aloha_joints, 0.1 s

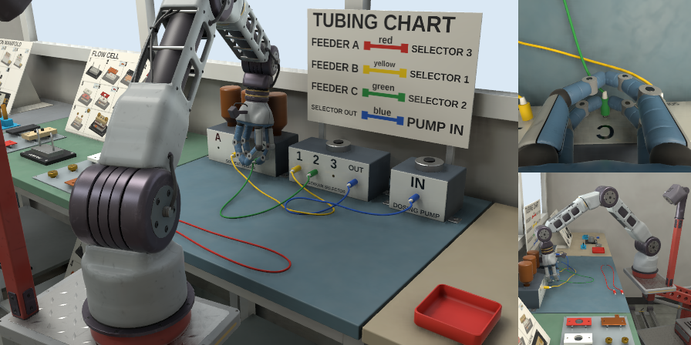R joints -10 41 82 5 67 -69, 871 126 54, -19 4 -98, 22 98 0, 0, tips 18 -4 145, 18 6 145, -18 11 144, -18 -11 144. Torso joints 405. Base. Camera -270 -540 512, 82 46 -35, 48 -88 -3
[-0.181, 0.723, 1.437, 0.079, 1.163, -1.207, 0.00, 0.018, -0.004, 0.145, 0.018, 0.006, 0.145, -0.018, 0.011, 0.144, -0.018, -0.011, 0.144, 0.405, 0.000, 0.000, 0.000]

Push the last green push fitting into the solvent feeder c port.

[-0.176, 0.737, 1.407, 0.076, 1.173, -1.210, 0.00, 0.018, 0.021, 0.129, 0.018, -0.028, 0.122, -0.018, -0.021, 0.125, -0.018, 0.021, 0.125, 0.405, 0.000, 0.000, 0.000]
